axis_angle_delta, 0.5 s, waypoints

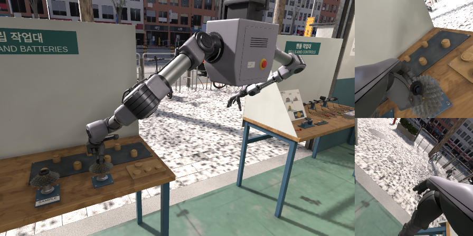R 371 -509 202, 0 0 -100, 100 0 0, 96, tips 15 -12 123, 26 105 124, 5 106 125, -16 106 122, -40 102 103. L 338 557 117, 0 1 -100, -98 19 0, 33, tips 15 -23 124, 23 -71 125, 5 -71 125, -12 -42 56, -28 -39 51. Base. Camera -620 846 666, 74 -59 -33, -62 -79 3

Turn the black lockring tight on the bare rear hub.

right position: 0.0 0.0 0.0
left position: 0.1 -0.1 0.0; rotation: 0.00 0.00 -1.00 42.9; gripper: 1.9; thumb: 0.1 -1.6 -0.4; index: -0.1 0.8 -0.2; middle: 0.0 0.9 -0.3; ring: 0.0 0.0 0.1; little: 0.0 0.0 0.1
base: 0.0 0.0 0.0
